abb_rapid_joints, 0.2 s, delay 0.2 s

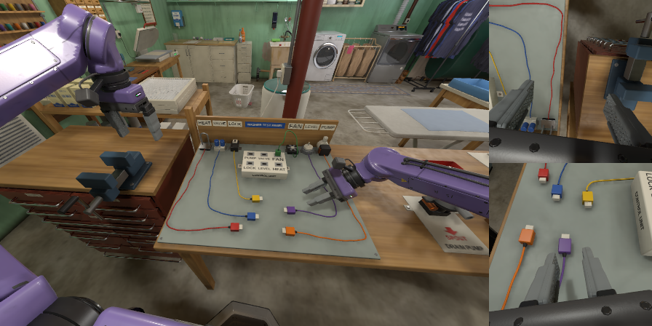R joints 129 53 42 104 -4 -67 102, 476 -146 77, -12 71 -70, 94 31 15, 33. L joints 152 57 52 89 68 138 154, 462 362 276, 0 0 -100, 0 100 0, 94. Torso joints 663. Base. Camera 132 14 525, 72 12 -69, 17 -99 0
T_ROB_R: MoveAbsJ [129.3,53.0,41.5,103.9,-3.6,-66.6,101.5], vmax, fine, tool0;
T_ROB_R: g_MoveTo 32.8;
T_ROB_L: MoveAbsJ [152.5,56.9,51.6,89.1,68.2,137.6,153.7], vmax, fine, tool0;
T_ROB_L: g_MoveTo 94.0;
Set_torso [663.4];
Set_base [0.0,0.0,0.0];

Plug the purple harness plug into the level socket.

T_ROB_R: MoveAbsJ [125.3,59.4,40.6,106.1,1.3,-64.7,104.0], vmax, fine, tool0;
T_ROB_L: MoveAbsJ [152.5,56.8,51.6,89.1,68.1,137.6,153.6], vmax, fine, tool0;
